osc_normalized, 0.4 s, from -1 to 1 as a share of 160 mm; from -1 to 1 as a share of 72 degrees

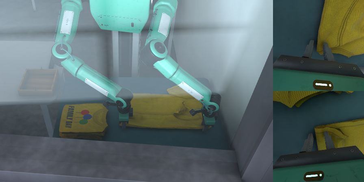R 553 100 26, -9 -1 -100, -98 -17 9, 33. L 502 522 23, -9 -1 -100, -98 -16 9, 29. Base. Camera 1554 274 1230, -72 -8 -69, -14 99 3

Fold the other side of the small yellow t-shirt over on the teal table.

[0.003, 0.004, -0.060, 0.000, 0.000, 0.000, 0.41, -0.017, 0.007, -0.045, 0.000, 0.000, 0.000, 0.48, 0.000, 0.000, 0.000]
